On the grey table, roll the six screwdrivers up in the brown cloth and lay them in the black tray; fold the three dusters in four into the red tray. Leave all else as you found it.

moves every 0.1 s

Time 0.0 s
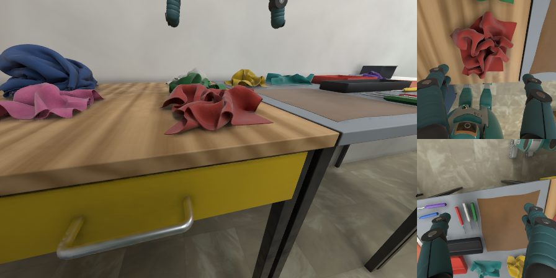C526 R606473318500600501401500487126t500425646i512574647m488574647e636438254 L509481318500600500599500512126t500575645i512426647m488426647e437433303 E492527

hold
R500498500 L500498500
R500492500e501497501 L500492500e501497500
R500485500501500500500e501492501 L500485500501500500500e501491499
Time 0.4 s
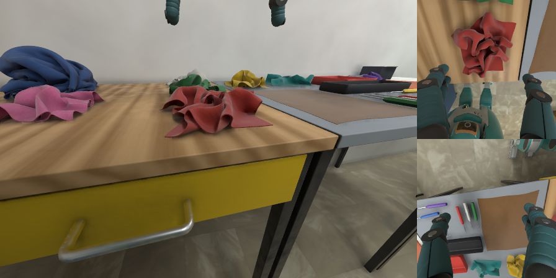C527 R603472312500600501401500486126t500425646i512574647m488574647e633440248 L506480312500600501599500513126t500575645i512426647m488426647e433435295 E492527

R500479500e500485500 L500479500e502485498
R500475499e499483501 L500475499e502482497
R500476499500500500500e499482501 L500475499e502481496
R500479500e500481499 L500479499e502482496
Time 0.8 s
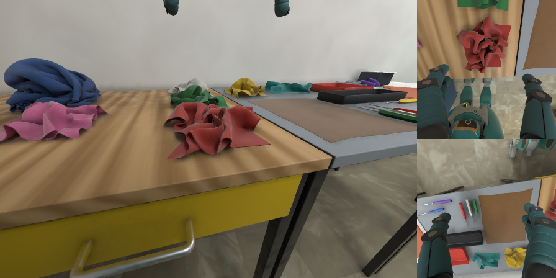C526 R605471313500600502401500486126t500425646i512574647m488574647e636442250 L508479312500600501599500513126t500575645i512426647m488426647e437436294 E492527

R500480500e500478498 L500480500501500500500e501480496
R500478499501500500500e499474496 L500478500e501477494
R500478499e499473495 L500478500e502477493
R500479499e499473495 L500479499e502478493
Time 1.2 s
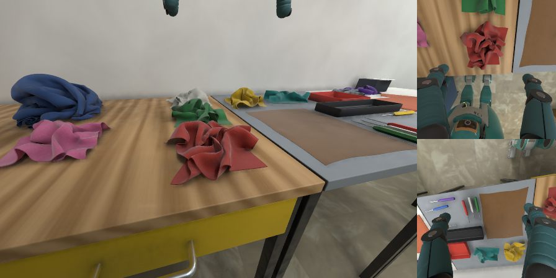C527 R605473313500600503401500487126t500425646i512574647m488574647e635443249 L508481313500600502599500513126t500575645i512426647m488426647e437439293 E492527

R500479500e498471495 L500479500e502477492
R500480500e498470494 L500480500501500500500e502477491
R500481500e497469493 L500481500e503478490
R500481499e496466492 L500481500e503478489
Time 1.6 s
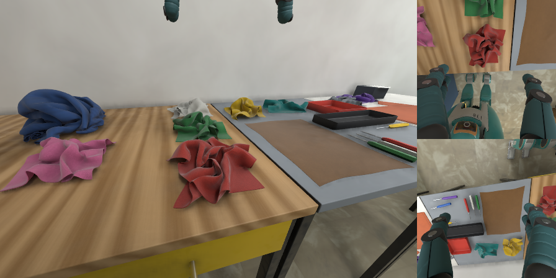C526 R600474311500600503401500486126t500425646i512574647m488574647e630440245 L504482311500600503599500513126t500575645i512426647m488426647e434438286 E492527

R500482500e494462490 L500481500e504478487
R500483500e491456489 L500483500e505479485
R500488501e485448488 L500489501499500500500e506482483
R500495502499500500500e482453492 L500496501498500500500e506489487
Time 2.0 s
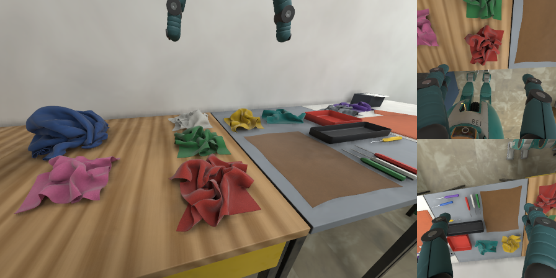C527 R603480309500600503401500486126t500425646i512574647m488574647e628433238 L507488309500600502599500513126t500575645i512426647m488426647e439442278 E492527

R501502502498500500500e486472498 L499504502498500500500e503499495
R501505502
hold
hold
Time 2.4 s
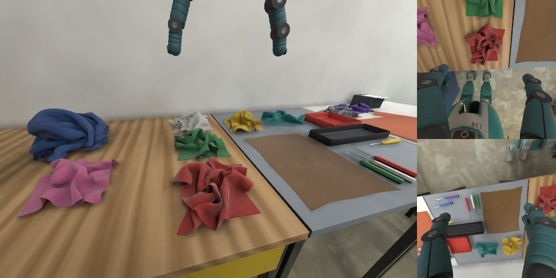C527 R603486310500600500401500486126t500425646i512574647m488574647e624430238 L507494309500600500599500513126t500575645i512426647m488426647e440446276 E492527

hold
E498500
E481499
E451498
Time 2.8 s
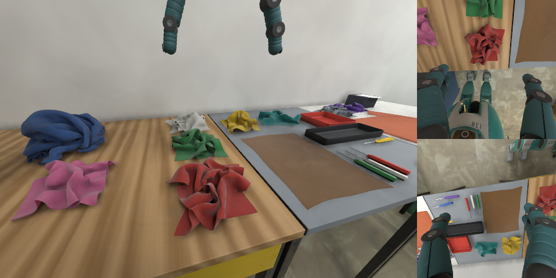C527 R602486312500600501401500484126t500425646i512574647m488574647e624430240 L505494309500600501599500515126t500575645i512426647m488426647e439446275 E491527

L500499500 E419496
E399495
E400495
E421496
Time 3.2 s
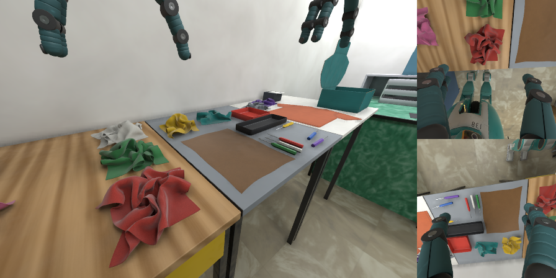C525 R563485344499600501414500448126t500425646i512574647m488574647e611430286 L474493306500600501586500551126t500575645i512426647m488426647e425446250 E467525

E453498
hold
hold
hold
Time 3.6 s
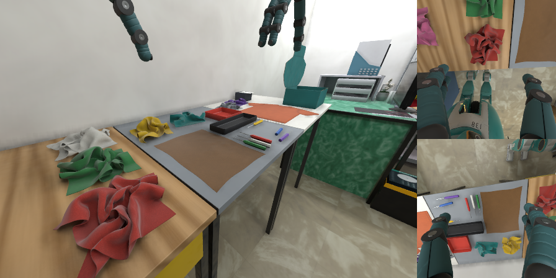C525 R544484354499600501422500437126t500425646i512574647m488574647e599429303 L462492303499600500578500562126t500575645i512426647m488426647e421444241 E460525

hold
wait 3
B501498500
B501494501
B502491502
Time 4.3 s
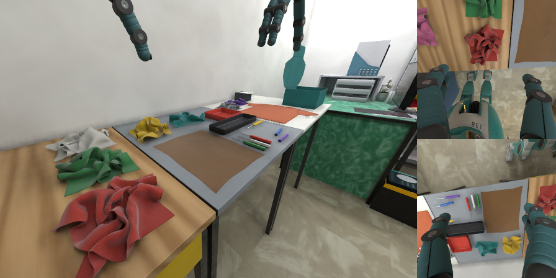C525 R544484354499600501422500437126t500425646i512574647m488574647e600429303 L461492303500600501578500562126t500575645i512426647m488426647e421444241 E460525

B503488502
B504485502
B504481503
B505479503
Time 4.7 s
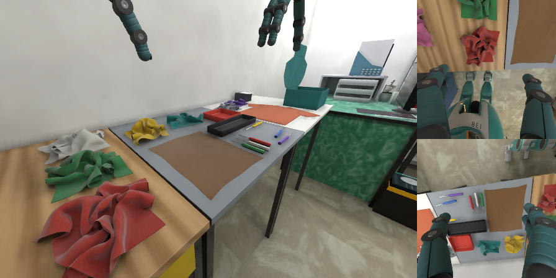C525 R542486352499600501424500435126t500425646i512574647m488574647e599431303 L461494300500600501577500564126t500575645i512426647m488426647e422446237 E460525

B505476504
B506474504
B507472505
B507469505
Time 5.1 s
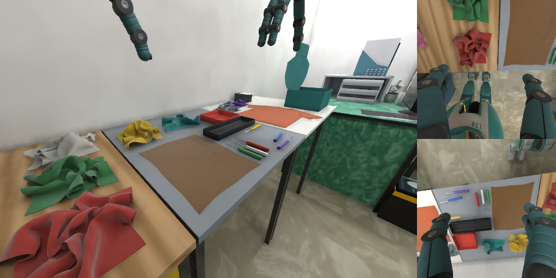C525 R544484358499600501424500435126t500425646i512574647m488574647e600429307 L463492306499600501577500564126t500575645i512426647m488426647e422444241 E460525

B507467505
B508466505
B509464506
B509463506
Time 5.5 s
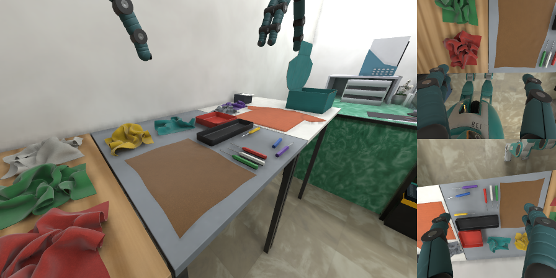C525 R544485355499600501424500435126t500425646i512574647m488574647e599430304 L462493303499600501577500564126t500575645i512426647m488426647e422445239 E460525

B509462506
B509462506
B509461506
B509461506
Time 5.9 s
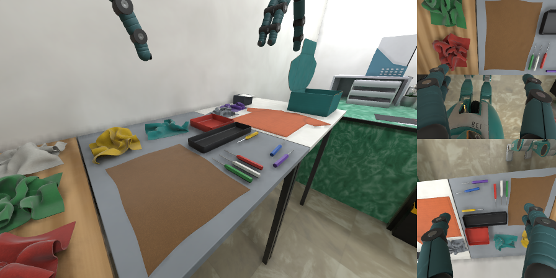C525 R547486356499600501424500435126t500425646i512574647m488574647e602431304 L466494303499600501577500564126t500575645i512426647m488426647e425447239 E460525

B509461506
B509462506
B509463506
B509463506
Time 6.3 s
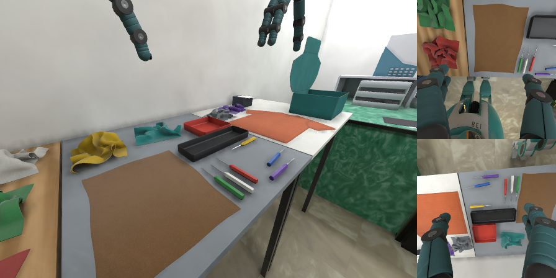C525 R543483355499600501426500433126t500425646i512574647m488574647e600428307 L463491301499600501575500566126t500575645i512426647m488426647e425443237 E460525

B509464506
B508466505
B507468505
B507470505
